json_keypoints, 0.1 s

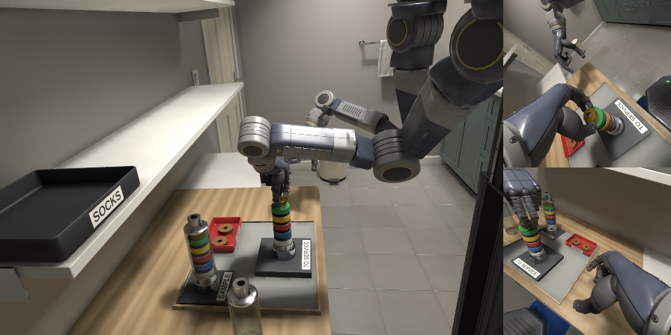R 378 -266 179, -8 42 -91, 98 20 0, 45, tips 15 6 125, 15 87 125, 6 44 74, -10 40 66, -21 39 59. L 429 -24 207, 1 0 -100, 16 99 0, 28, tips 15 -25 124, 25 -68 125, 7 -69 125, -10 -42 56, -22 -41 51. Base. Camera 346 735 632, 18 -90 -40, -98 -15 -10
{"right": {"points": [387.8, -315.8, 288.1, 346.5, -272.3, 179.3, 409.7, -259.4, 179.6], "thumb": [15.2, 5.7, 124.5], "index": [15.3, 86.8, 125.3], "middle": [6.3, 43.5, 74.2], "ring": [-9.9, 39.9, 65.7], "little": [-21.3, 38.5, 59.0]}, "left": {"points": [427.9, -23.9, 327.0, 432.6, -0.1, 207.1, 424.9, -47.6, 207.0], "thumb": [15.3, -25.3, 124.2], "index": [24.5, -67.8, 125.2], "middle": [6.5, -68.9, 125.5], "ring": [-9.7, -42.4, 55.9], "little": [-21.7, -41.4, 50.8]}, "base": [0.0, 0.0, 0.000]}

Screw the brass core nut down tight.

{"right": {"points": [388.2, -315.7, 288.0, 347.1, -272.1, 179.2, 409.9, -259.4, 179.5], "thumb": [15.7, 5.3, 124.5], "index": [15.3, 87.0, 125.3], "middle": [6.3, 43.6, 73.8], "ring": [-9.9, 39.8, 65.7], "little": [-20.8, 38.6, 58.9]}, "left": {"points": [429.4, -23.6, 326.4, 433.9, 3.7, 206.3, 425.3, -51.5, 206.5], "thumb": [15.3, -20.3, 124.2], "index": [24.5, -72.8, 125.2], "middle": [6.6, -73.4, 125.5], "ring": [-9.8, -42.4, 57.2], "little": [-21.5, -41.4, 52.3]}, "base": [-0.1, 0.0, 0.000]}
